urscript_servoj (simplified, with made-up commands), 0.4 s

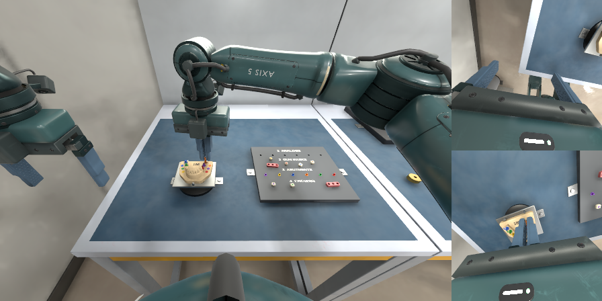R joints 103 6 -89 83 -77 94 -94, 430 50 75, -1 0 -100, -14 -99 0, 4. L joints -7 125 26 128 -53 81 -134, 311 277 124, 0 0 -100, 0 -100 0, 110. Torso joints 274. Base. Head 0 40. Camera 114 0 351, 77 0 -64, 0 -100 0
right: servoj([1.7943, 0.0972, -1.5480, 1.4541, -1.3437, 1.6399, -1.6372])
right: rq_move(246)
left: servoj([-0.1304, 2.1764, 0.4546, 2.2405, -0.9271, 1.4085, -2.3436])
left: rq_move(0)
set_torso([0.274])
set_base([0.000, 0.000, 0.0000])
set_head([0.0014, 0.6967])

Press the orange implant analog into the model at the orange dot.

right: servoj([1.7853, 0.0986, -1.5542, 1.4582, -1.3513, 1.6314, -1.6362])
right: rq_move(255)
set_base([0.000, 0.000, -0.0001])
